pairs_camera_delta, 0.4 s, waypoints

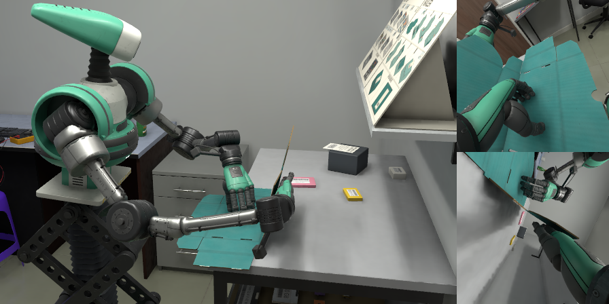R 201 139 1262, 84 17 51, -43 -36 82, 29, tips 55 104 75, 26 143 97, 4 152 104, -17 145 97, -39 121 87. L 16 176 1481, 2 96 29, -29 -27 92, 62, tips 15 -8 124, 21 -86 126, 4 -86 126, -12 -86 121, -28 -88 109. Base. Camera 636, -1 -95 -30

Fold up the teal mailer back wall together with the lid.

R: position x=-31 y=-28 z=+32 rotation rx=-3.1 ry=-2.1 rz=-8.3 grip=+1 thumb thumb_x=+0 thumb_y=+0 thumb_z=+0 index index_x=+0 index_y=+1 index_z=-1 middle middle_x=+0 middle_y=+3 middle_z=-6 ring ring_x=+0 ring_y=+0 ring_z=+0 little little_x=+0 little_y=+2 little_z=-2 | L: position x=-1 y=+12 z=+4 rotation rx=+0.0 ry=-0.1 rz=+0.5 grip=-2 thumb thumb_x=+0 thumb_y=-3 thumb_z=+1 index index_x=+0 index_y=+0 index_z=+0 middle middle_x=+1 middle_y=-3 middle_z=+2 ring ring_x=+0 ring_y=+0 ring_z=+0 little little_x=+0 little_y=+0 little_z=+0 | base forward=+0 left=+0 turn_left=+0.0
